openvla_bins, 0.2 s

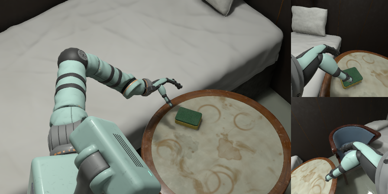R 258 307 1199, 13 -33 94, 99 12 -10, 81, tips 13 -10 103, 18 89 104, 3 90 105. L 112 -6 1662, 73 61 31, -38 74 -56, 81, tips 12 7 104, 18 -86 105, 4 -87 105. Camera 1982, -2 -61 -79

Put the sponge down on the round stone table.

done
